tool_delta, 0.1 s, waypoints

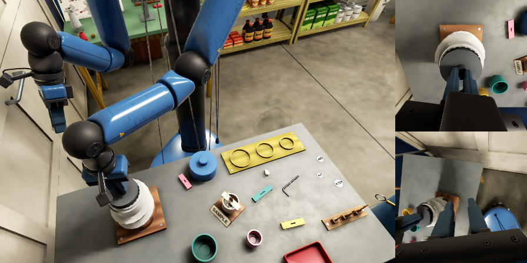R -399 485 400, -13 91 -40, -63 24 74, 27. L -232 584 259, 0 100 0, 99 0 13, 12. Base. Camera 1620, -3 80 60, 100 3 0

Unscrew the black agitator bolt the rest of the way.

R500500500500500501500 L500499500501500391488 B500500500
